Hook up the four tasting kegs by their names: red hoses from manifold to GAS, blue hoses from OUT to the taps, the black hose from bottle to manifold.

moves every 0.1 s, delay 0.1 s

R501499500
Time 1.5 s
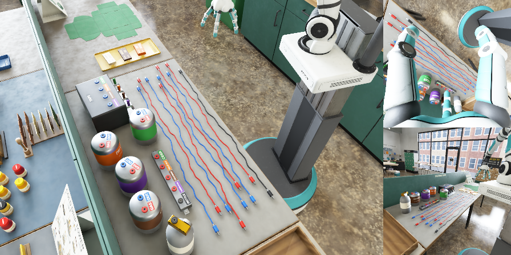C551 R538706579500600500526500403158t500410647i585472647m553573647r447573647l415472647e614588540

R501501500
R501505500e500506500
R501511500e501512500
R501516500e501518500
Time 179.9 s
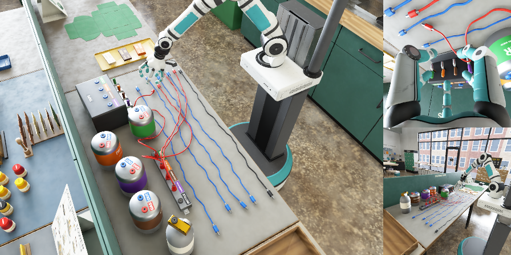C551 R444775561464593499435474429074t500455647i543486647m526536647r474536646l457486646e548650562

R488533521504485480500
R489534513503484482500
R493529505502486486500
R497522499501489490500
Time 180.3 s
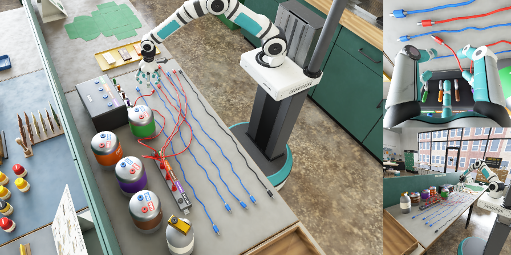C551 R440790569492600500449496414074t500455647i543486647m526536647r474536646l457486646e531668566

R499515497500494494500
R500510497500498498500
R500504498
hold
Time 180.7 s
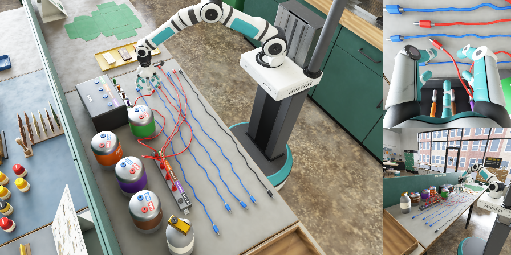C551 R439797569500600500456500410074t500455647i543486647m526536647r474536646l457486646e525678566

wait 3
R501499499
hold
R501499499
hold
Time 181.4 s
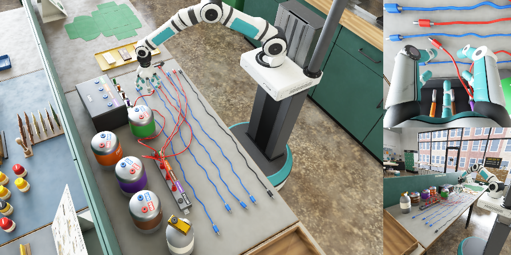C551 R439796568500600500456500410074t500455647i543486647m526536647r474536646l457486646e525678565

hold
R502500500499500500500t500501500
R504503502494501501500t500504500i496501500m498497500r502497500l503501500
R506508504489502502500t500507500i493502500m496494500r504494500l507502500
R507514506487502502500t500510500i490503500m494492500r506492500l510503500
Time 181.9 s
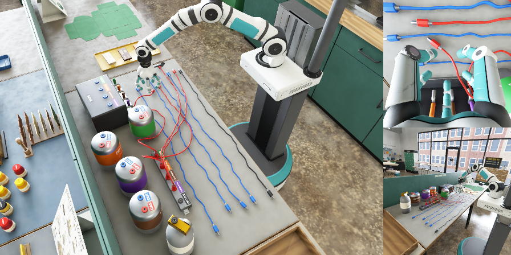C551 R440797568499600496456496410073t500456647i542487647m526536647r474536646l458486646e525678566

R507519506486502502500t500511500i489503500m493491500r507491500l511504500
R506521505486503502500t500512500i489503500m493490500r507491500l511504500
R506522504488503502500t500508500m495493500r505493500
R505521503491501502500t500506498i492503497m495493497r505493497l508502497
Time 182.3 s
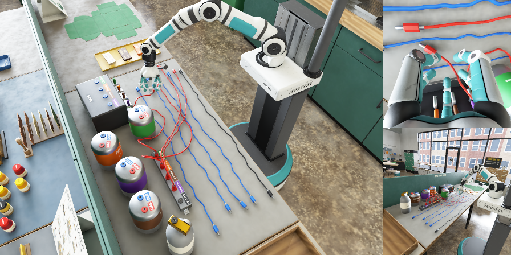C551 R442806570495596474452475416046t500470647i529490647m518525647r482525647l470491647e523682575

R504519502494501501500t500501500i499500500m499499500r500499500l501500500
R503515500t500502500i498501500m498498500r501498500l502501500
R502511500t500504499i495502499m497496499r503496499l505502499
R501506500t500513494i483506492m490485492r511486492l517506492
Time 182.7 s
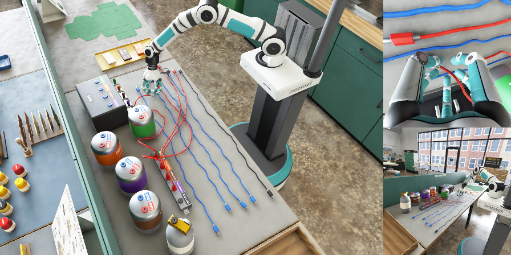C551 R443814570494594467452468419038t500473646i526491646m516522646r484522646l474491646e522687577

R500503500500500501500t500501501i499500501m500499501r501500501l500500501
Rt500501500i498500500m499498500r501499500l502500500
Rt500504499i495502498m495495497r504495498l508501497
Rt500509496i488504494m492490494r507490494l513503494
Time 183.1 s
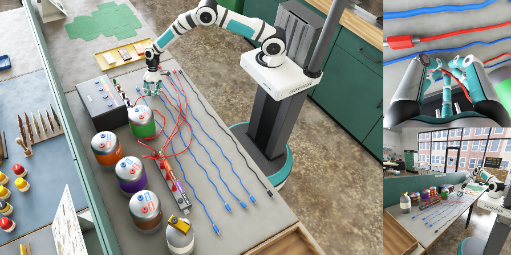C551 R443816570493594467452468419026t500479645i519494645m513516645r488517645l479494645e521688578

Rt500504499i495502498m496496498r503495498l506501498
Rt500498502i504498503m501503502r498503502l498499502
Rt500499501i506498504m500502502r499502502l499500501
R501500500t500503499i499500500m496497499r503497499l505501498
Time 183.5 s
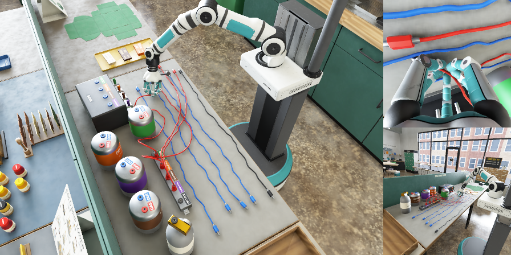C551 R443816570493594467452468419017t500482644i512496642m510512643r490513643l484495644e521688578

R501501499t500507497i493503496m494494496r506493496l509502496
hold
Rm494494496
Ri498501499l508503496
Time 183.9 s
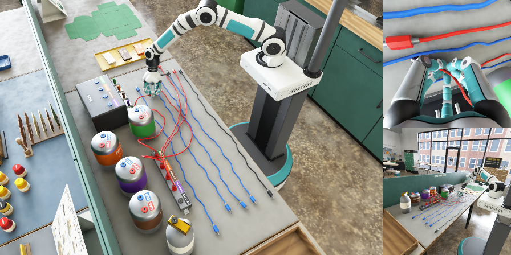C551 R443817570493594467452468419016t500483644i510497641m510512644r491513644l485495644e521689578

hold
Rr504493496
Rt500506497
hold
Rm494494496
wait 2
R501494500
